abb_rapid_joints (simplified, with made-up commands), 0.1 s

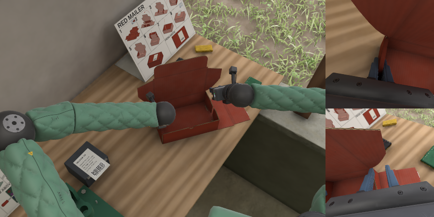R joints 95 73 -100 130 -137 64 76, 732 -361 112, 74 -2 -68, -9 -99 -6, 30. L joints 111 16 -120 112 -114 61 98, 737 -93 43, 50 -6 -87, -12 -99 0, 9. Torso joints 592. Base. Camera 41 175 1149, 54 -23 -81, -40 -92 0
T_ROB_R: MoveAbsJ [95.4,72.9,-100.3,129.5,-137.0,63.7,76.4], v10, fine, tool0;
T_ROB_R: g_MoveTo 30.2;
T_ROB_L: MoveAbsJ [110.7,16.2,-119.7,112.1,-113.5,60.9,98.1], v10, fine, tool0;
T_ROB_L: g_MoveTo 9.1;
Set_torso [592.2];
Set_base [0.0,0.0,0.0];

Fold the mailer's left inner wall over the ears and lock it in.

T_ROB_R: MoveAbsJ [98.5,74.7,-100.0,124.0,-116.0,58.4,62.8], v300, fine, tool0;
T_ROB_R: g_MoveTo 0.2;
T_ROB_L: MoveAbsJ [111.2,19.0,-120.1,112.7,-113.4,60.8,97.0], v150, fine, tool0;
T_ROB_L: g_MoveTo 0.0;
Set_torso [590.5];
Set_base [0.1,0.1,0.1];
